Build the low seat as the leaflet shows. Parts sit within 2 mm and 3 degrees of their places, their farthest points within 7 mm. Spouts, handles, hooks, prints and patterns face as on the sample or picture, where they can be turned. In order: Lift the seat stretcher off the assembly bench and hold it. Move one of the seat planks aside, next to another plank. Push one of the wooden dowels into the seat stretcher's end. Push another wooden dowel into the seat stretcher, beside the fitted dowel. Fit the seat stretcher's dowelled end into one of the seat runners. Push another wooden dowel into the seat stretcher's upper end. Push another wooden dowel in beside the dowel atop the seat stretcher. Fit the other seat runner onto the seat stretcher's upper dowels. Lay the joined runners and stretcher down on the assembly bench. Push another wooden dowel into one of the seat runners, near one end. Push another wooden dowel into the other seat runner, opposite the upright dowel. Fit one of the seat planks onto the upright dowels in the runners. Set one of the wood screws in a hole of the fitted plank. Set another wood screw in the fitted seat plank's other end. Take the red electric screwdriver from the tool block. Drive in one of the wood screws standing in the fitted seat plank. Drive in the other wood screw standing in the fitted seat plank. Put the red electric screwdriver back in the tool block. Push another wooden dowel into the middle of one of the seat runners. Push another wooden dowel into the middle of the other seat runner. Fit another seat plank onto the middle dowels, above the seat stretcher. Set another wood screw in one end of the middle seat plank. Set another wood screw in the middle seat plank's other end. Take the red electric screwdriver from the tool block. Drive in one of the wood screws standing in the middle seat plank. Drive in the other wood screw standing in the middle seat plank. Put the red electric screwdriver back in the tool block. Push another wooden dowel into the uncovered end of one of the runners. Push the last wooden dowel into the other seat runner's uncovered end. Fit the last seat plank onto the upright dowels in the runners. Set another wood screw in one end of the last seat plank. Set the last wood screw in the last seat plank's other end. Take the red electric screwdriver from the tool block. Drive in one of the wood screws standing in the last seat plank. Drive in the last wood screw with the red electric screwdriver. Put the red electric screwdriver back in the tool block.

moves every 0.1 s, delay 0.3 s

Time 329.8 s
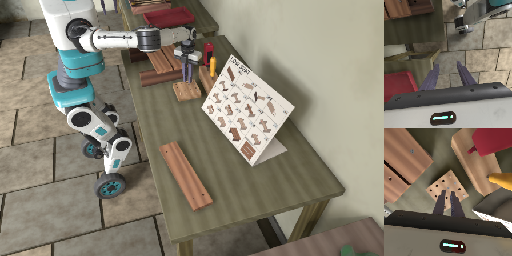C545 R496733573499600500588501452016e461641511 L381698696500600500407500464056e311648720

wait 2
R500503502
R501508504
R502512505500500499500
R502515505
R502515504e503502508
R501513501e502502505
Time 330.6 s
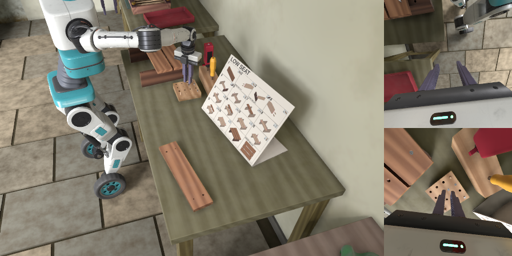C545 R496736574500600500588500452016e461642512 L380698696500600500407500464056e311648720

hold
R500502500
hold
R500500500500500500484
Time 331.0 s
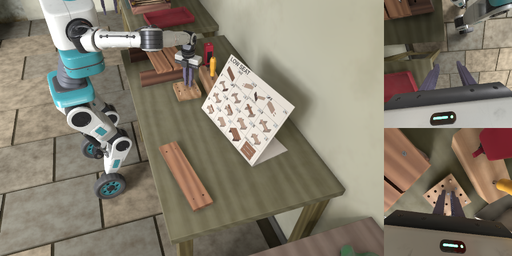C545 R497741575500600500588500452016e462644515 L381698696500600500407500464056e311648720

hold
hold
hold
hold
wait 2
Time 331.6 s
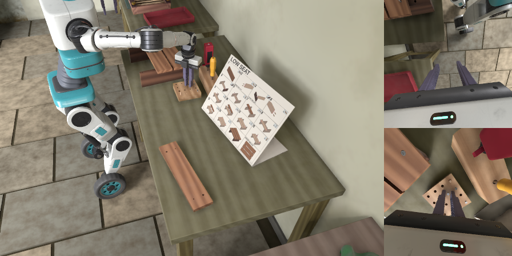C545 R497742575500600500588500452007e462644515 L381698696500600500407500464056e311648720

hold
R500493500
R499485500
R498477501
R495471503
R486468510
